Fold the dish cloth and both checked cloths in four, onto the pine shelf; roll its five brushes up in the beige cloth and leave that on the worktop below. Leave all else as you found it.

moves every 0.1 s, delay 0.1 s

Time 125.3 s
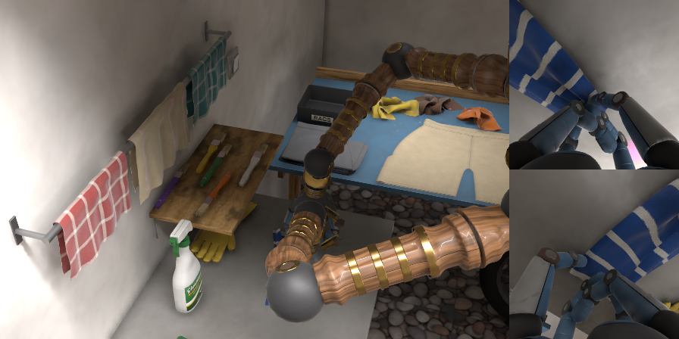C536 R538822601494600501401494513044t500468675i473500610m500532678r515500640e607712671 L530822544496600501599504486001t500505675i473500610m500485678r512500640e519713447

Rt500505504 Lm500507498
Rt500505504m500494500 Lm500508497
Rt500512499m500494500 Lm500508497
Rt500517494m500494500 Lm500509497
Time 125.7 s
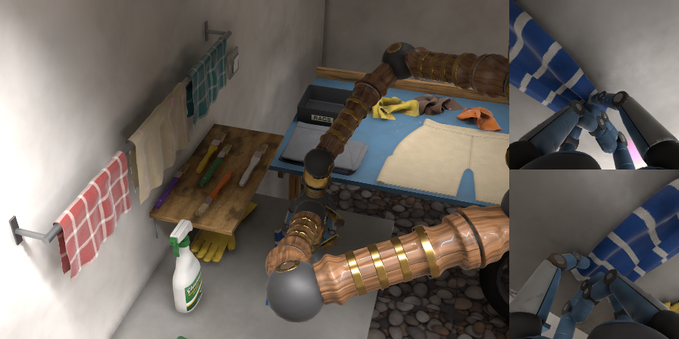C536 R538822600494600501401494513032t500476677i473500610m500527678r515500640e607712671 L530822544496600501599504487001t500507676i473500610m500486679r512500640e519713447

Rt500518492m500494500
Rt500518491m500494500
Rt500512494m500494500
Rm500494500
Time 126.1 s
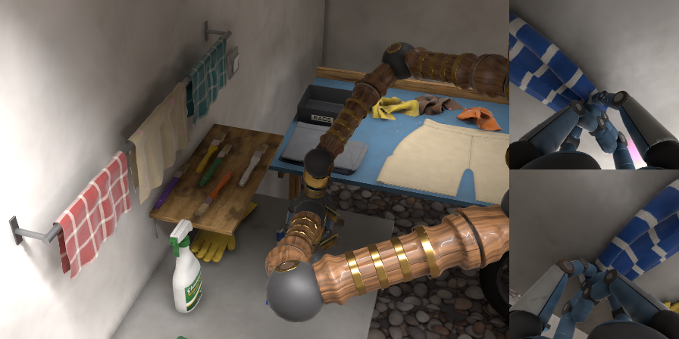C536 R538822600493600501401493513004t500495669i473500610m500520678r515500640e607712671 L530822544496600501599504487001t500508676i473500610m500487679r512500640e519713447

Rt500503499m500494500
hold
Rm500494499
Rt500503499m500492498
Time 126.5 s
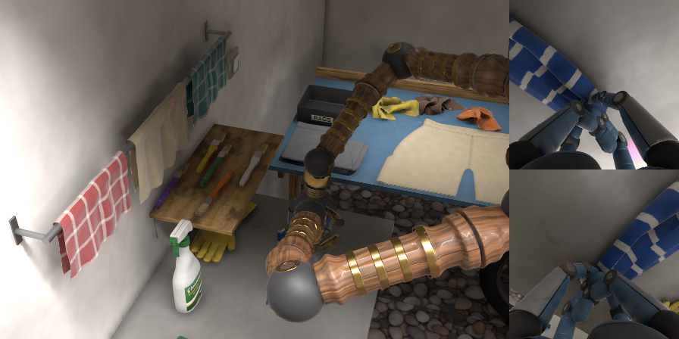C536 R538822600493600501401493513000t500500669i473500610m500517680r515500640e607712671 L530822544496600501599504487001t500508677i473500610m500487679r512500640e519713447

hold
Rt500503499m500491497
Rm500490496
Rt500502499
Rm500489495
hold
Rt500502499
R502503500t500502500 L502503499
R500500500t500501500 L501499499
R499496500500500498500t500501501 L500495500
R498491500t500500501 L498490500500500499500
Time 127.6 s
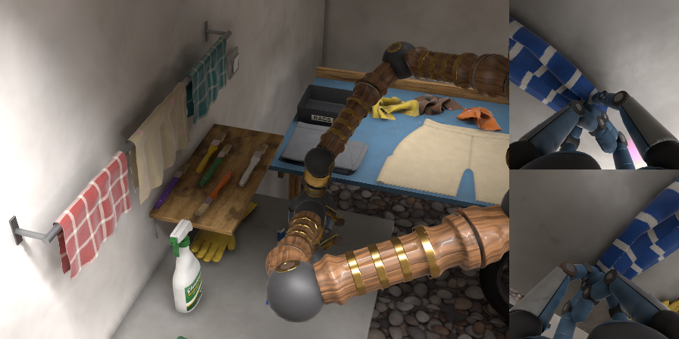C536 R537821601493600501401493513000t500500670i473500610m500516681r515500640e607711671 L530822544496600501599504486001t500508676i473500610m500487680r512500640e519713447

R497486500500501498500t500499502 L497486500
R497484500500501498500 L497484500500500499500
R498483499500500498500 L497483500499500498500e497489502
R497482499500500498500 L496482499e497487501
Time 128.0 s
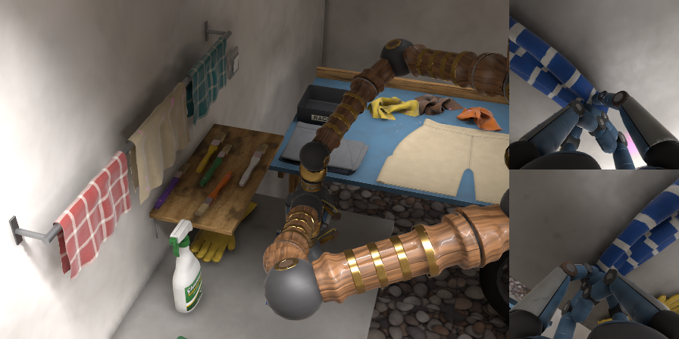C536 R536817601496600501401496514000t500499671i473500610m500517681r515500640e606709671 L528817544497600501599503486001t500508676i473500610m500487680r512500640e519711446

R497481499499500498500 L497481499500500499500e498489499
R498480499499500497500 L498480498500500498500e498489499
R499479498 L498479498
R500478496500501499500e493486498 L499478497500501499500
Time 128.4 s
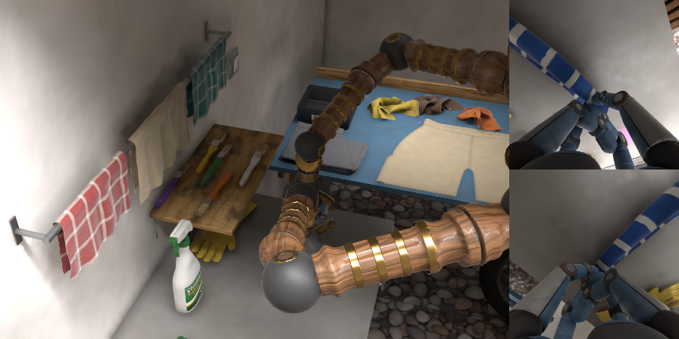C536 R535808601500600500401500514000t500498672i473500610m500516681r515500640e605704671 L526808544500600500599500486001t500508676i473500610m500487680r512500640e517705445

R501478496501502499500 L499479496499503500500
R501479495500503499500 L499479495499503500500
R502480494500503500500 L500480494500503500500
R503480493500503500500 L499480494
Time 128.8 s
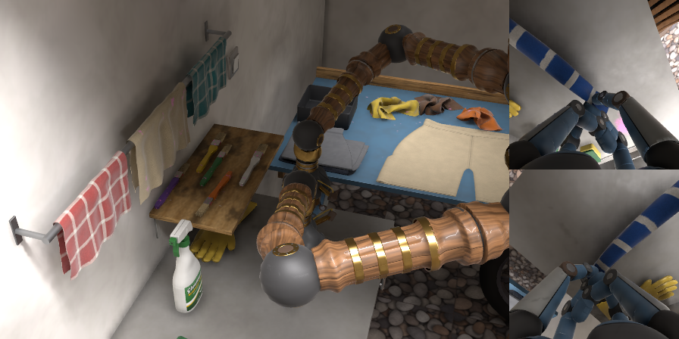C536 R534799599501600500401501517000t500498672i473500610m500516681r515500640e603698671 L526799543501600499599499483001t500508676i473500610m500487680r512500640e517699443

R503481492500502500500 L499480493500502500500
R503482492500502500500 L499482493500503499500e500487495
R504483492500502500500 L498483493
R504485493500502500500 L498485493500502500500
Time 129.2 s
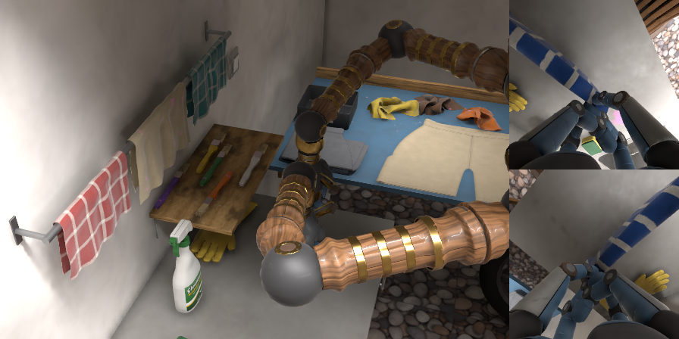C536 R535790596500600500402500521000t500498672i473500610m500516681r515500640e603694672 L525790540501600500598499479001t500508676i473500610m500487680r512500640e517693439

R504486493500502500500e495493497 L499487494
R504488493e494493496 L499489495499501500500
R503490494500501500500e495494497 L500490495499502500500
R502494497500501499500e497499498 L500494497500501500500
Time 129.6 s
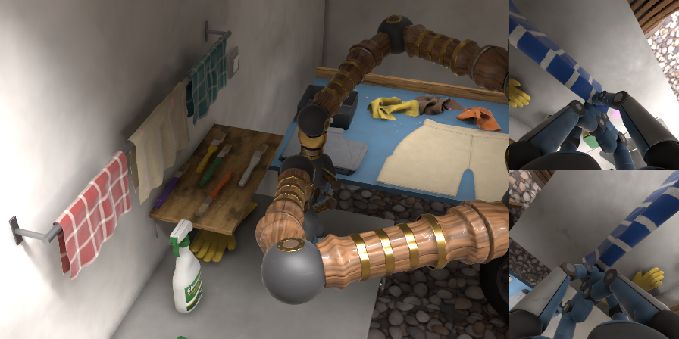C536 R537784593500600500403500523000t500498672i473500610m500516681r515500640e602691671 L524784537501600500597499477001t500508676i473500610m500487680r512500640e517689437

Re497501498
hold
hold
hold
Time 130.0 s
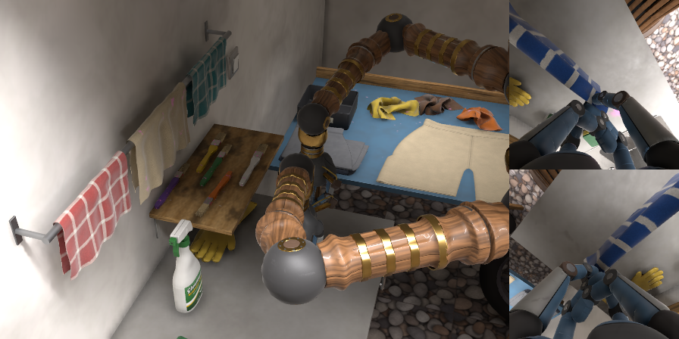C536 R537783593501600500403501524000t500498672i473500610m500516681r515500640e601690671 L523783537501600500597499476001t500508676i473500610m500487680r512500640e518689436

hold
hold
hold
hold
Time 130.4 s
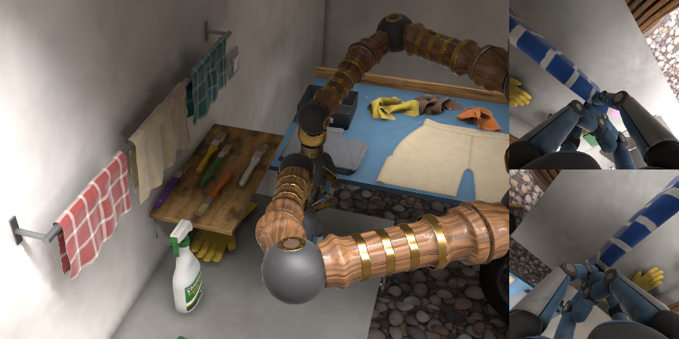C536 R537783593501600500403501524000t500498672i473500610m500516681r515500640e601690671 L523783537501600499597499476001t500508676i473500610m500487680r512500640e518689436

hold
hold
hold
hold
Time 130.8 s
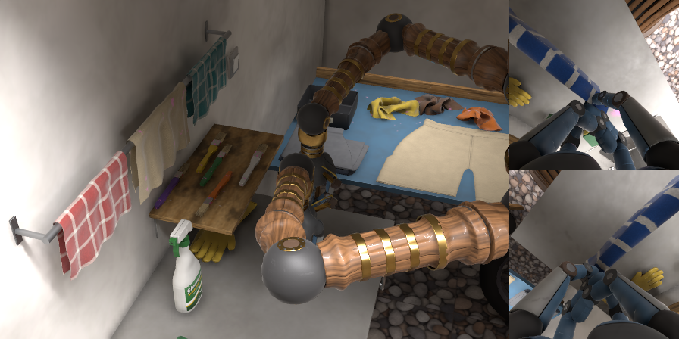C536 R537783593501600500403501524000t500498672i473500610m500516681r515500640e601690671 L523783537501600499597499476001t500508676i473500610m500487680r512500640e518689436

hold
hold
hold
hold
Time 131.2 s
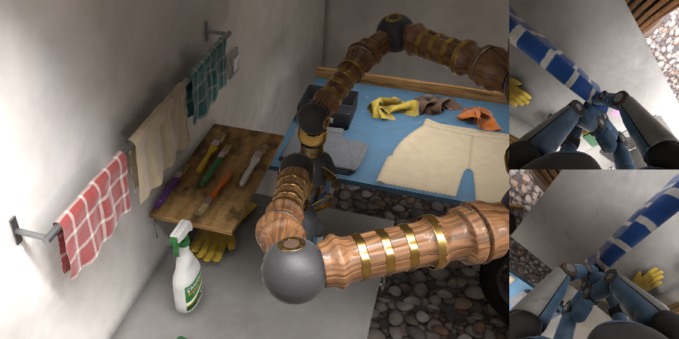C536 R537783593501600500403501524000t500498672i473500610m500516681r515500640e601690671 L523783537501600499597499476001t500508676i473500610m500487680r512500640e518689436

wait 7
R503500498500502501500 L500499500500502500500
R505500497500503501500 L499500500500503500500
R506499497500504500500 L498500500500504500500
R506499498500504500500 L497500500500504500500
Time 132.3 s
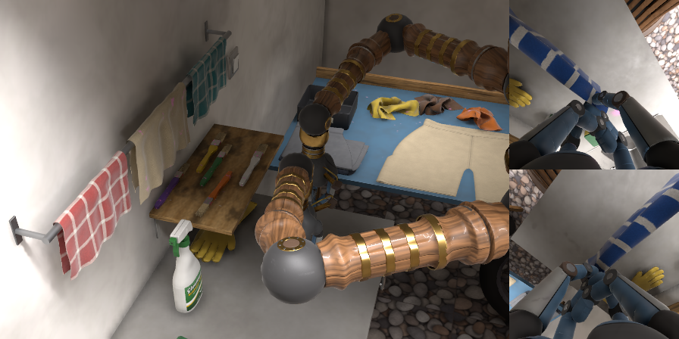C536 R538783592500600500404500526000t500498672i473500610m500516681r515500640e602690671 L523783537501600499597499474001t500508676i473500610m500487680r512500640e517689436

R506500497500504500500 L497500500500504500500
R506500497500505500500 L498500500500505500500
R506500496500505500500 L498500500500505500500
R507500496500505500500 L497500500500505500500
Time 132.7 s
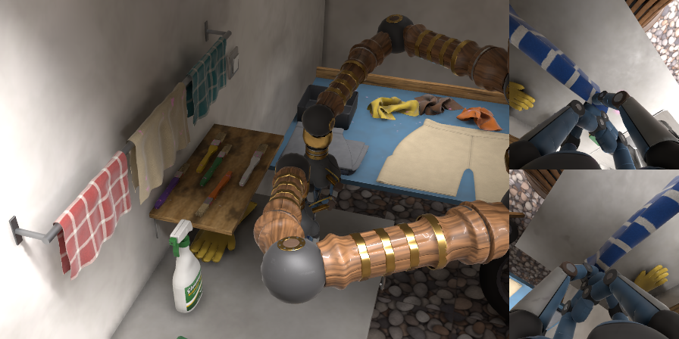C536 R540783591501600500406501533000t500498672i473500610m500516681r515500640e602691672 L521783537501600499595499467001t500508676i473500610m500487680r512500640e517689436

R507500495500505500500 L496500500500505500500e499497504
R507500495500506500500 L496500501501506501500
R507500495500506500500 L496500501501506501500
R508501495500506500500 L497500500500506500500
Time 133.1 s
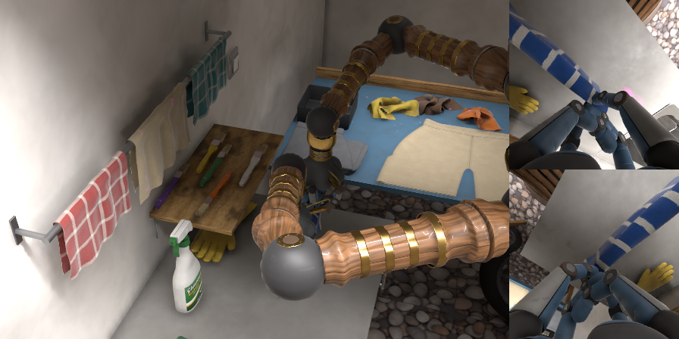C536 R543783589501600500409501541000t500498672i473500610m500516681r515500640e602692672 L519784538501600500591499459001t500508676i473500610m500487680r512500640e517688437

R508500495500506500500 L496500501500506500500
R508500495500507500500 L496500501500507500500
R508501494500507500500 L496501501500507500500
R508501493500507500500 L496501501500507500500
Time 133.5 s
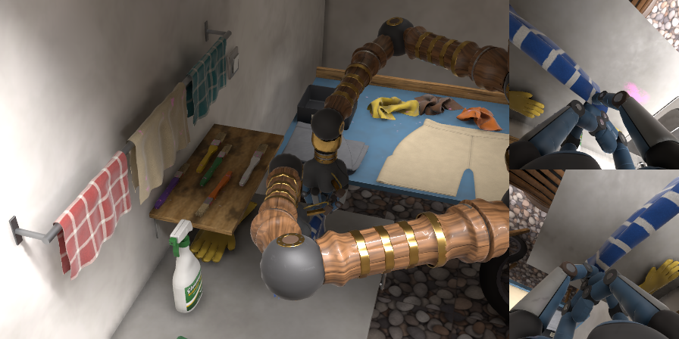C536 R545784587501600500413501550000t500498672i473500610m500516681r515500640e603693672 L517784538501600500587499451001t500508676i473500610m500487680r512500640e517688437

R508500493500507500500 L496500501500507500500
R508500494500507500500 L496500500500507500500
R508501493500508500500e496500497 L496501501500508501500
R508501493501508500500e495500497 L496501501500508501500
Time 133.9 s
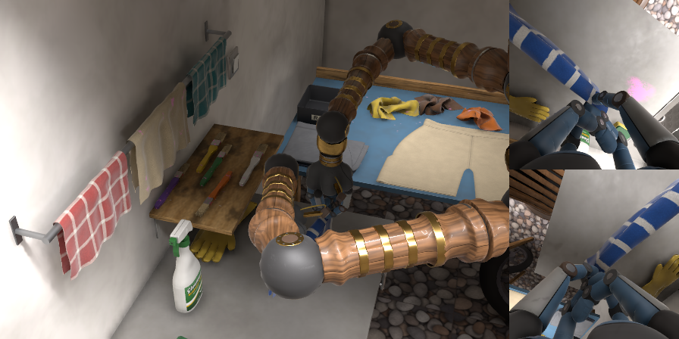C536 R549784584501600500419501559000t500498672i473500610m500516681r515500640e603695671 L515785539501600499581499441001t500508676i473500610m500487680r512500640e517688438

R508501493501508500500 L496501501500508500500
R508501492500508500500 L497501501500508500500
R508501491500508500500 L497501502500508500500e499500504
R509501491500508500500 L496501502500509500500
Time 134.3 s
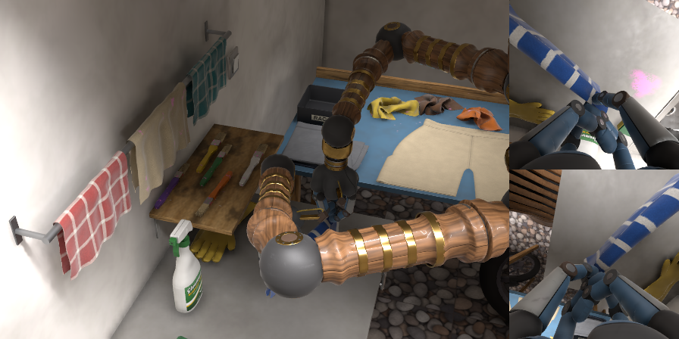C536 R551785582501600500426500568000t500498672i473500610m500516681r515500640e601696670 L513785539501600499574499433001t500508676i473500610m499487680r512500640e517688439

R509502491500509500500 L496501502500509500500
R508502490500509500500 L497501503501509500500
R508501490500509500500 L497501504501509500500
R508501489500509500500 L496502504500509501500
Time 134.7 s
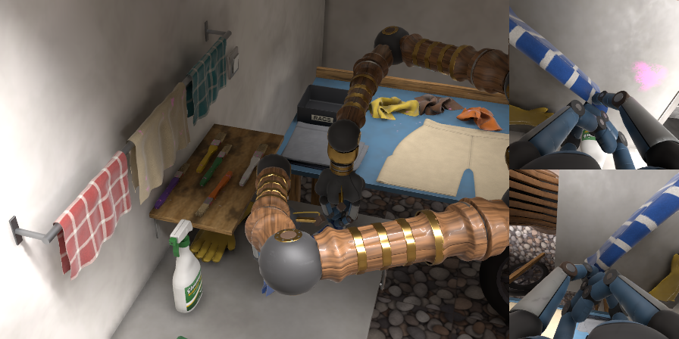C536 R555786577501600500438500578000t500498672i473500610m500516681r515500640e600699669 L511786541501600500563499422001t500508676i473500610m499487680r512500640e516688440

R508502488500509500500 L497502504500509501500e498499509
R508502488500509500500 L498501504500509500500
R508501488500509500500e493506493 L498501505500509500500
R508501488500509500500e493505493 L497502505500509500500
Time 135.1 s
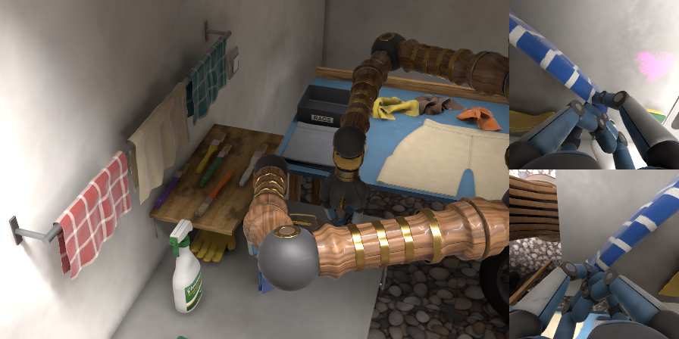C536 R558787572501600500449500586000t500498672i473500610m500516681r515500640e598703667 L509787543501600499551499414001t500507676i473500610m499487680r512500640e516688443

R507503487500509500500e494508494 L498502505500509500500
R506503487500510500500e494510493 L499502505500509500500
R506502487500510500500e493508492 L499502505500510500500
R505502488500509500500e494508493 L499503505501509500500
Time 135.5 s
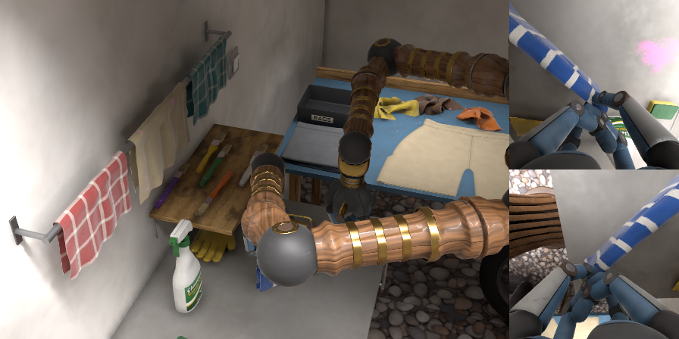C536 R560788567501600500463500593000t500498672i473500610m500516681r515500640e595706664 L507788545501600499538499408000t500507676i473500610m499487680r512500640e515689446

R504501492500505500500 L500501503501505501500
L501500501500502501500
L502499500
hold
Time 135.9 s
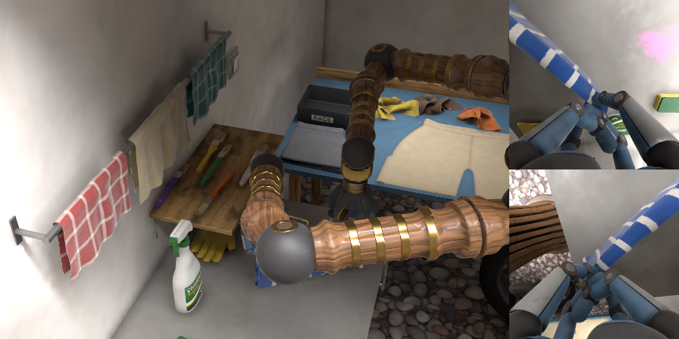C536 R562789563501600500471500596000t500498672i473500610m500516681r515500640e593708661 L507789547500600500530500405000t500507676i473500610m499487680r512500640e515689447

hold
hold
hold
R502501495500505500500 L500501502500504500500
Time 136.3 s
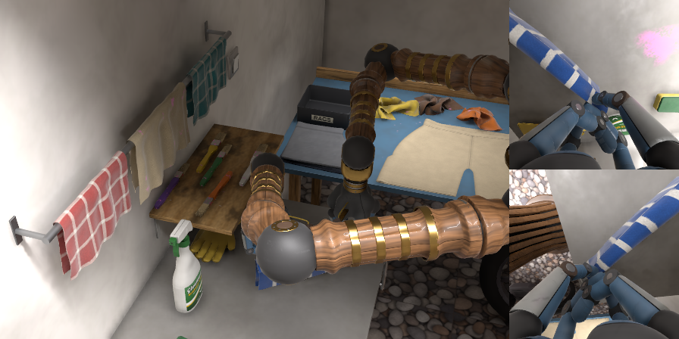C536 R562789563501600500470500596000t500498672i473500610m500516681r515500640e593708662 L507789547500600500529500404000t500507676i473500610m499487680r512500640e515689447

R504503489500509500500 L500502504500508500500
R504503487500509500500 L501503505500509500500
R503503488500509500500 L501503505500510500500
R503503488500510500500 L502503505500510500500
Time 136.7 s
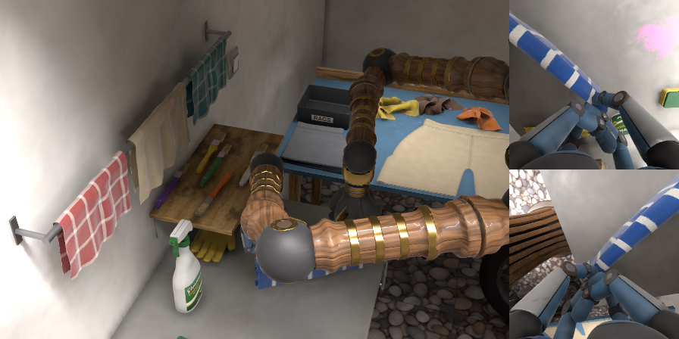C536 R562790560501600500479500598000t500498672i473500610m500516681r515500640e591711659 L507790548500600500522499402000t500507676i473500610m499487680r512500640e515690449

R503503488500510501500 L502503506500509500500
R504504487500509501500 L502503507500509500500e499502509
R504504488500509500500 L502502507500509500500e499501509
R502503490500508500500e503527490 L502502507500508500500e500502509
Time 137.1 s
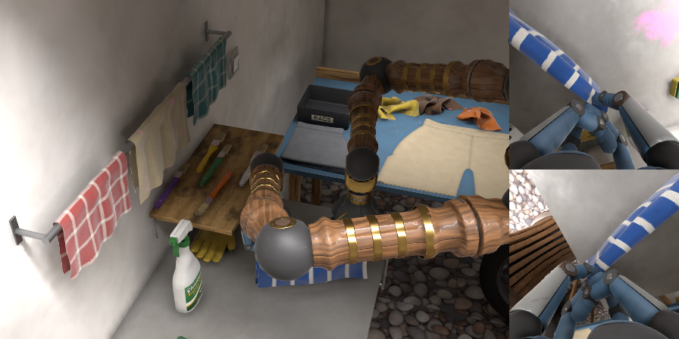C536 R563792554501600500495500600000t500498672i473500610m500516681r515500640e589716655 L507792551501600499505499400000t500507676i473500610m499487680r512500640e515691452

R502502490500507500500e513550486 L503503506501507500500e499503508
R502503490500507501500e520562481 L503503506501507501500
R501504489501507501500e523564475 L503502505500507501500
R501504489501507500500e524562469 L503503505500508500500
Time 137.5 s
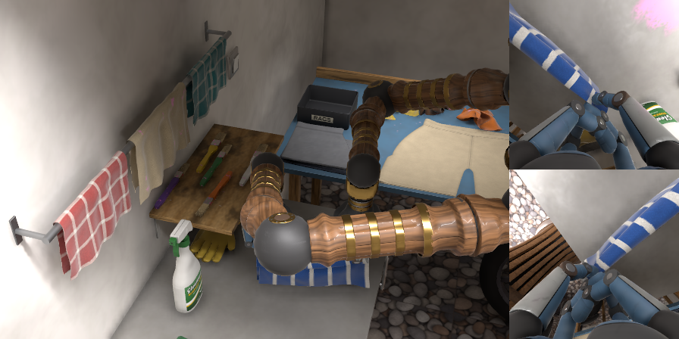C536 R564793550501600499507501600000t500498672i473500610m500516681r515500640e593735649 L507794554501600500493500400000t500507676i473500610m499487680r512500640e514691455

R501505488501508501500e523555466 L502505505500508500500
R501506488501509501500e520547466 L502506505500508500500
R500506489501508501500e516535470 L502505504500509500500
R499505493500505501500e510520481 L502505503500508500500
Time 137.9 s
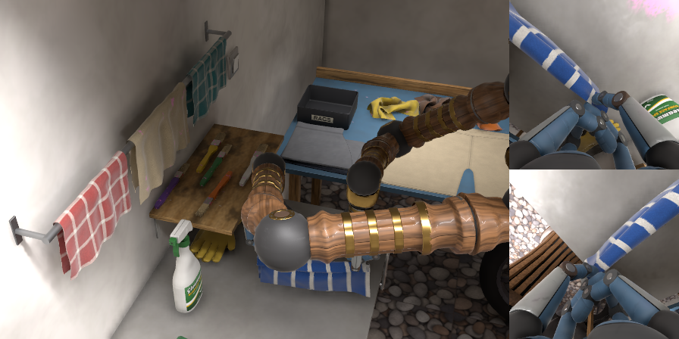C536 R563796545501600499520501598000t500498672i473500610m500516681r515500640e604760634 L508796557501600500481500402000t500507676i473500610m499487680r512500640e514692458

R500502497
L501501501500501500500
hold
hold
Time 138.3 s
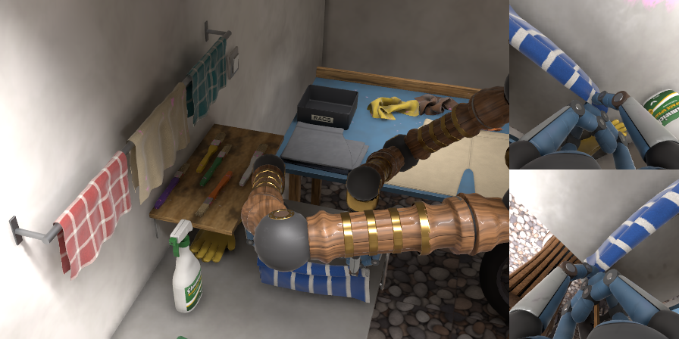C536 R563797543500600499524501597000t500498672i473500610m500516681r515500640e606765630 L508798557501600499474500404000t500507676i473500610m499487680r512500640e514693459

hold
hold
hold
hold
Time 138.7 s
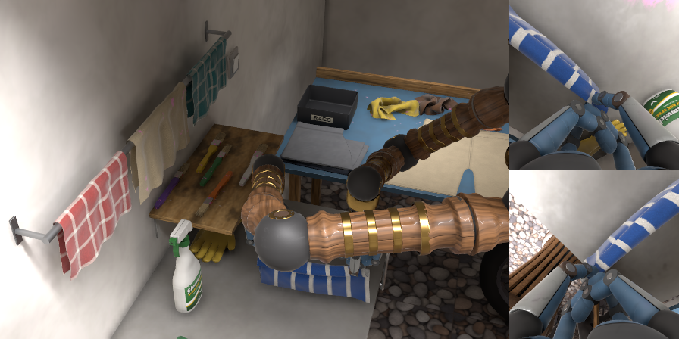C536 R563797543500600499524501597000t500498672i473500610m500516681r515500640e606765630 L508798557501600499474500404000t500507676i473500610m499487680r512500640e514693459

hold
hold
R501502497 L501501498
R500504495500499500500 L500504495
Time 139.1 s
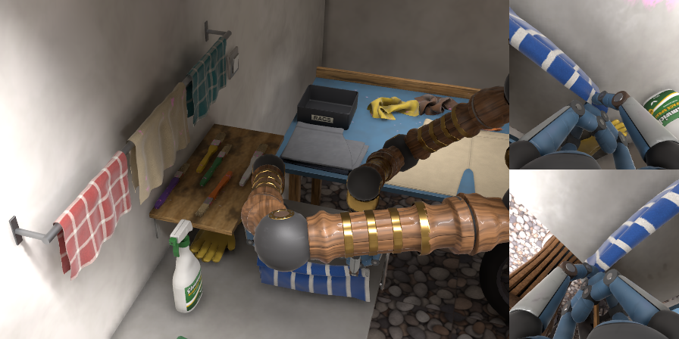C536 R563797543500600499524501597000t500498672i473500610m500516681r515500640e606765630 L508798557501600499474500404000t500507676i473500610m499487680r512500640e514693459

R499506494 L499506494
R499506493501499500500 L499506493
R499507491501498500500 L499507492500501501500
R499508490500498500500 L498508491
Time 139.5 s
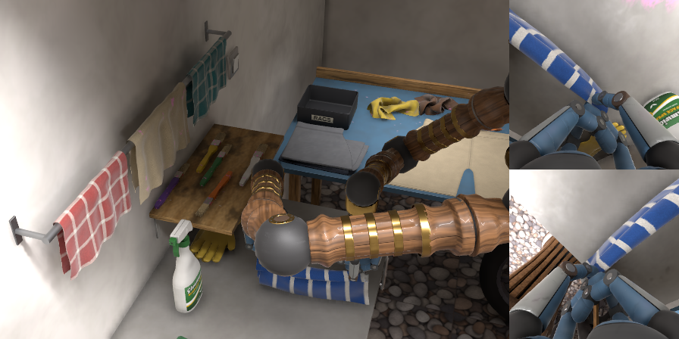C536 R562800540501600500523500597000t500498672i473500610m500516681r515500640e605765628 L507800555501600499474500404000t500507676i473500610m499487680r512500640e515695457

R498509490500498500500 L498509491
R498509489500498501500 L498509491
R498509489500498501500e494498495 L498509490
R498510489500497500500e494498495 L498510489501500500500
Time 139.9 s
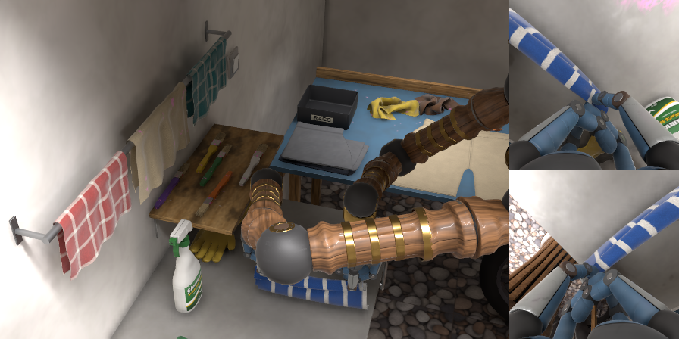C536 R561803536501600501520499598000t500498672i473500610m500516681r515500640e603766624 L506804552500600499473499404000t500507676i473500610m499487680r512500640e515697454

R497510488499497500500e494499493 L498510489
R497510487499498501500e495500493 L497510489
R497510487500498501500 L497509489500500501500
R497510487 L498509489
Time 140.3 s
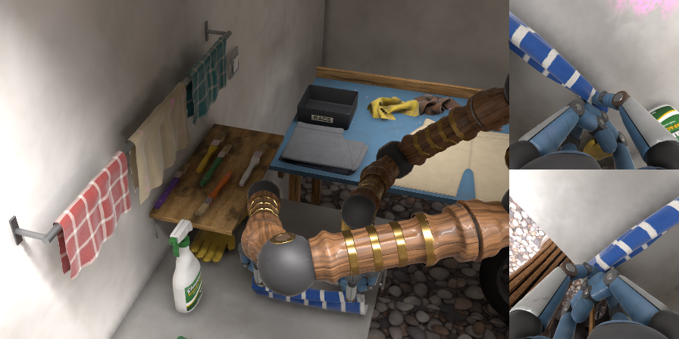C536 R559808531501600500516499599000t500498672i473500610m500516681r515500640e600765621 L505809547500600500473500404000t500507676i473500610m499487680r512500640e516700450

R497510487500499500500 L498508490
R498509488499498500500 L497508490
R497508488 L498508490e501503497
R497508489500499501500 L499507490
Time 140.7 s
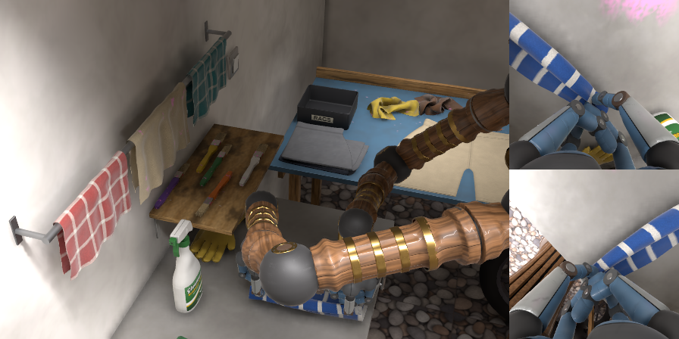C536 R557813524501600501513499599000t500498672i473500610m500516681r515500640e598766616 L502814541500600500473500404000t500507676i473500610m499487680r512500640e517702446

R498507490500499501500 L498506491
R498506490499499501500e495498494 L498506492
R498506491e494497495 L499505493
R499505493500499500500 L499504493
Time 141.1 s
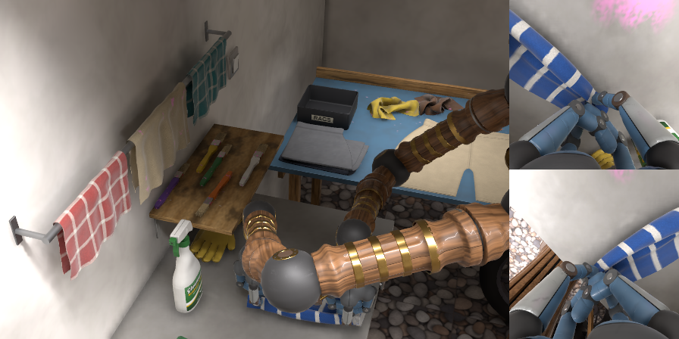C536 R555817519500600501512499599000t500498672i473500610m500516681r515500640e596766612 L501817537500600500473500404000t500507676i473500610m499487680r512500640e517703444

R499504494 L499503494
R499503494499499501500 L499502496
L501501498
R502500500
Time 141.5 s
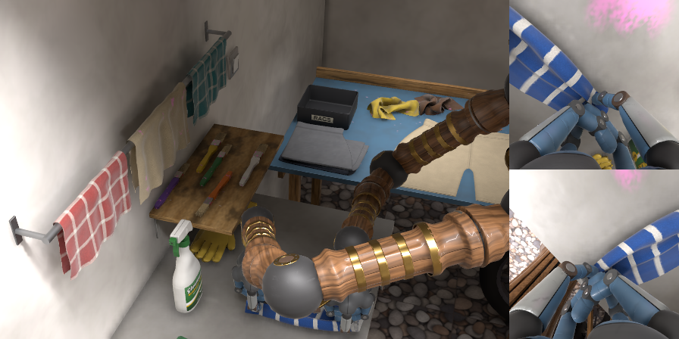C536 R554819516500600500510500599000t500498672i473500610m500516681r515500640e595766610 L500819534500600500473500404000t500507676i473500610m499487680r512500640e518703442

R502500501500500500500
hold
hold
hold
R501499501
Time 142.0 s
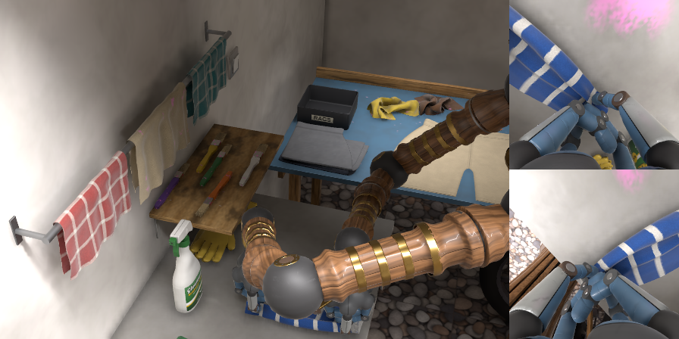C536 R554820516500600500510500599000t500498672i473500610m500516681r515500640e595766610 L500819534500600500473500404000t500507676i473500610m499487680r512500640e518704441

R501499502 L501499501
hold
L501499501
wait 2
Lt500511502m501494500
hold
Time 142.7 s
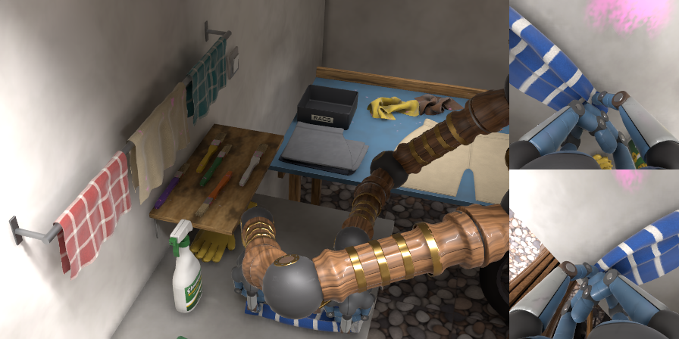C536 R554820516500600500510500599000t500498672i473500610m500516681r515500640e595766610 L500819534500600500473500404000t500507676i473500610m499487680r512500640e518704442

Lt500511502
Lt500511502m501494500
Lt500511501m501494500
Lt500511501m500494500
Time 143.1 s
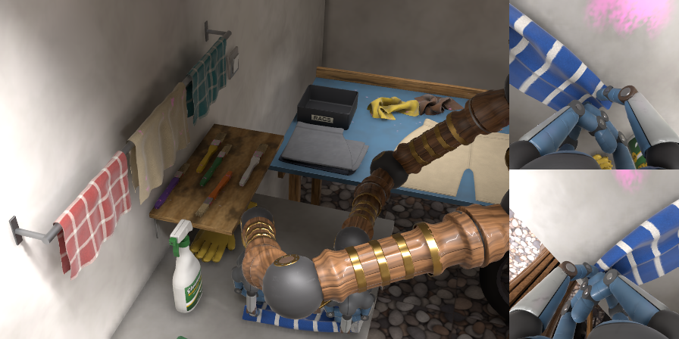C536 R554820516500600500510500599000t500498672i473500610m500516681r515500640e595766610 L500819534500600500473500404019t500520678i473500610m500482679r512500640e518704442

Lt500511501m500494500
Lt500511500m500494500
Lt500511500m500494500
Lt500511499m500494499
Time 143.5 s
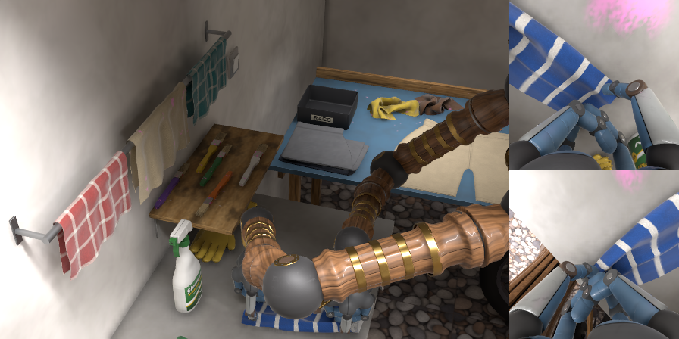C536 R554820516500600500510500599000t500498672i473500610m500516681r515500640e595766610 L500819534500600500473500404042t500536679i473500610m500474679r512500640e518704442

Lt500506498m500494499
Lt500501498m500494500
Rt500489503m500506501 Lt500497497
Lt500496498m500497501
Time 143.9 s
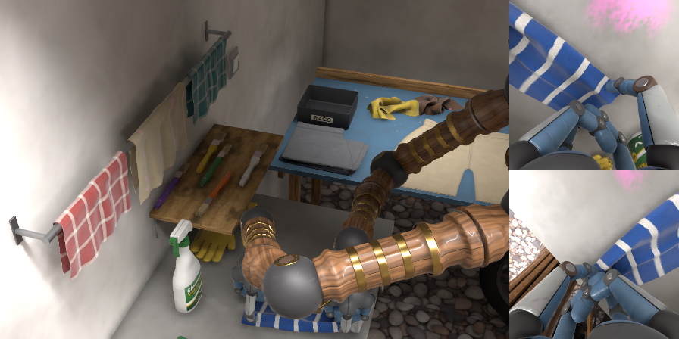C536 R554820516500600500510500599000t500498672i473500610m500516681r515500640e595766610 L500819534500600500473500404056t500543677i473500610m500467678r512500640e518704442

Rt500489503m500506501
Rt500489502m500506500
Rt500489502m500506500
Rt500489501m500506500
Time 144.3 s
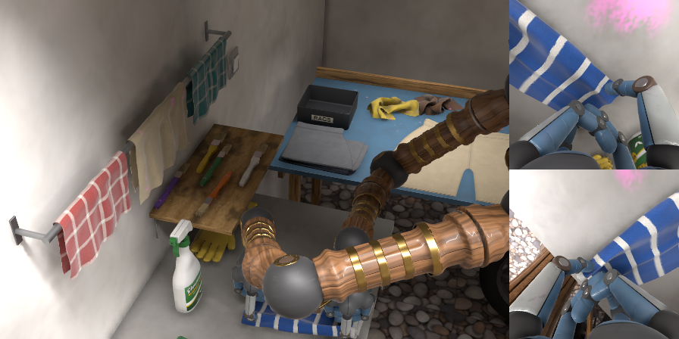C536 R554820516500600500510500599020t500483676i473500610m500522681r515500640e595766610 L500819534500600500473500404054t500539676i473500610m500466679r512500640e518704442

Rt500489501m500506500
Rt500489501m500506500
Rt500489500m500506500
Rt500489500m500506500
